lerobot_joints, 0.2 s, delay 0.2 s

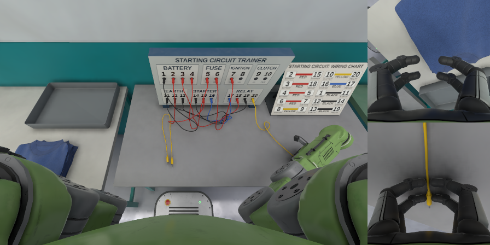R joints 56 0 56 31 29 -105 29, 323 -591 818, -5 -4 -100, 61 -79 0, 6, tips 19 -12 130, 18 10 130, -18 12 131, -18 -12 131. L joints 72 1 75 31 133 136 -58, 247 643 977, 7 -3 -100, 44 90 0, 33, tips 18 25 131, 18 -24 131, -18 -24 131, -18 24 131. Torso joints 766. Base. Head 0 60. Camera 98 2 1596, 50 0 -87, 0 -100 0
{"right_j1.pos": 56.3, "right_j2.pos": -0.2, "right_j3.pos": 56.1, "right_j4.pos": 31.1, "right_j5.pos": 29.2, "right_j6.pos": -105.0, "right_j7.pos": 29.5, "right_grip.pos": 5, "right_thumb_x.pos": 18.7, "right_thumb_y.pos": -12.1, "right_thumb_z.pos": 129.8, "right_index_x.pos": 18.4, "right_index_y.pos": 10.3, "right_index_z.pos": 129.8, "right_middle_x.pos": -18.4, "right_middle_y.pos": 12.0, "right_middle_z.pos": 131.0, "right_ring_x.pos": -18.4, "right_ring_y.pos": -11.8, "right_ring_z.pos": 131.2, "left_j1.pos": 71.7, "left_j2.pos": 0.8, "left_j3.pos": 74.7, "left_j4.pos": 30.8, "left_j5.pos": 133.2, "left_j6.pos": 136.2, "left_j7.pos": -58.1, "left_grip.pos": 26, "left_thumb_x.pos": 18.3, "left_thumb_y.pos": 24.6, "left_thumb_z.pos": 130.6, "left_index_x.pos": 18.4, "left_index_y.pos": -24.1, "left_index_z.pos": 130.6, "left_middle_x.pos": -18.4, "left_middle_y.pos": -24.5, "left_middle_z.pos": 130.8, "left_ring_x.pos": -18.4, "left_ring_y.pos": 24.3, "left_ring_z.pos": 131.0, "t1.pos": 766.0, "forward.pos": 0.0, "left.pos": 0.0, "turn_left.pos": 0.0, "pan.pos": 0.1, "tilt.pos": 60.0}

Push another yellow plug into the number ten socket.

{"right_j1.pos": 56.2, "right_j2.pos": -0.1, "right_j3.pos": 55.8, "right_j4.pos": 31.0, "right_j5.pos": 29.0, "right_j6.pos": -104.7, "right_j7.pos": 29.4, "right_grip.pos": 0, "right_thumb_x.pos": 18.7, "right_thumb_y.pos": -6.6, "right_thumb_z.pos": 130.8, "right_index_x.pos": 18.4, "right_index_y.pos": 3.8, "right_index_z.pos": 130.8, "right_middle_x.pos": -18.4, "right_middle_y.pos": 12.4, "right_middle_z.pos": 129.9, "right_ring_x.pos": -18.4, "right_ring_y.pos": -12.1, "right_ring_z.pos": 129.9, "left_j1.pos": 71.7, "left_j2.pos": 0.8, "left_j3.pos": 74.9, "left_j4.pos": 30.8, "left_j5.pos": 133.1, "left_j6.pos": 136.3, "left_j7.pos": -58.1, "left_grip.pos": 26, "left_thumb_x.pos": 18.3, "left_thumb_y.pos": 25.0, "left_thumb_z.pos": 130.6, "left_index_x.pos": 18.4, "left_index_y.pos": -24.2, "left_index_z.pos": 130.5, "left_middle_x.pos": -18.4, "left_middle_y.pos": -24.6, "left_middle_z.pos": 130.7, "left_ring_x.pos": -18.4, "left_ring_y.pos": 24.4, "left_ring_z.pos": 130.9, "t1.pos": 765.7, "forward.pos": 0.0, "left.pos": -0.1, "turn_left.pos": 0.0, "pan.pos": 0.1, "tilt.pos": 60.0}
